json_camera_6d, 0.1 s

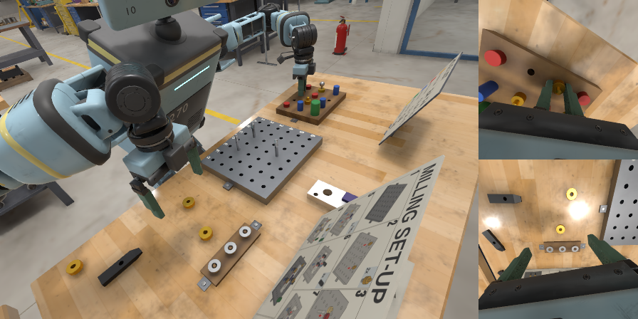R -120 59 476, 15 74 65, 50 -63 60, 110. L 257 -280 980, 14 74 66, 44 -64 63, 23. Base. Camera 508, -15 -74 -65
{"right": {"position": [-0.120, 0.059, 0.476], "rotation": [-0.856, -0.234, 0.461, 0.495, -0.629, 0.599], "gripper": 0.110}, "left": {"position": [0.257, -0.280, 0.980], "rotation": [-0.885, -0.207, 0.416, 0.444, -0.640, 0.627], "gripper": 0.023}, "base": [0.000, 0.000, 0.000]}

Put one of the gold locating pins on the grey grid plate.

{"right": {"position": [-0.120, 0.058, 0.476], "rotation": [-0.856, -0.234, 0.461, 0.495, -0.629, 0.599], "gripper": 0.110}, "left": {"position": [0.257, -0.283, 0.978], "rotation": [-0.885, -0.206, 0.417, 0.444, -0.640, 0.627], "gripper": 0.012}, "base": [0.000, 0.000, 0.000]}
